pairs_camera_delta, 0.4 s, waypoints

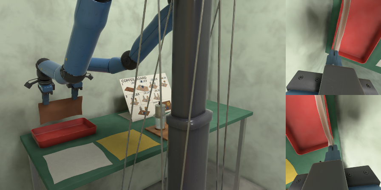R -406 13 1346, -19 84 51, -59 -51 63, 2. L -535 40 1248, -19 84 50, 59 51 -63, 2. Base. Camera 552, -1 -97 -26

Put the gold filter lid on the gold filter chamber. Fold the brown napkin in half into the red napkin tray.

R: position x=-17 y=-3 z=+6 rotation rx=-0.1 ry=+1.4 rz=+0.2 grip=-2 | L: position x=-19 y=-3 z=+8 rotation rx=+0.3 ry=+1.3 rz=+0.6 grip=-1 | base forward=+0 left=+0 turn_left=+0.0
